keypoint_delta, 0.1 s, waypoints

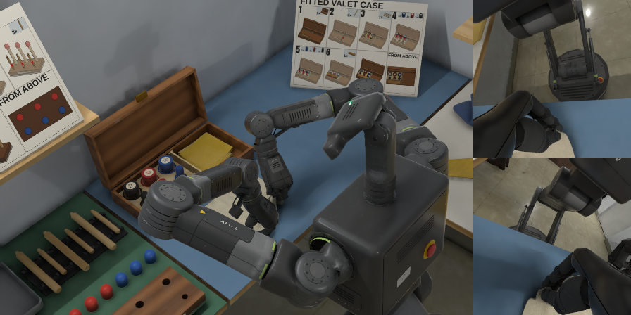R 55 1457 1366, -4 100 7, 46 8 -89, 0, tips 17 36 125, 24 49 125, 7 47 124, -10 43 55, -22 42 51. L -25 1429 1190, -35 93 7, -91 -36 19, 0, tips 14 -41 125, 23 -48 125, 6 -48 126, -10 -43 56, -22 -42 51. Base. Camera 1496, -3 69 72, 100 5 0

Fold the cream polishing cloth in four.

R507505497502502492504500493t501532486i495485493m498489493r500500500l501500500 L510518489503501502503500501t504470486i496514493m498514492r500500500l501501501 B500500500
